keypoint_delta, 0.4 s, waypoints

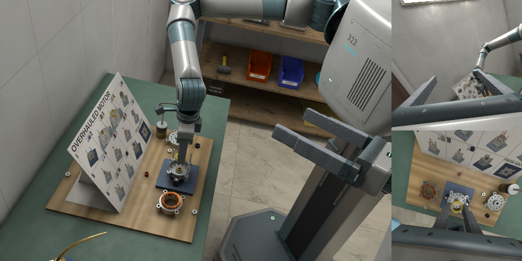R 62 835 771, 0 100 0, 3 0 100, 37. L 233 392 462, -76 7 65, 64 27 72, 128. Base. Camera 1783, 9 68 73, 99 -13 0

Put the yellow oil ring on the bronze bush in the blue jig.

R501546499499500538497500465 L500500500 B500500500
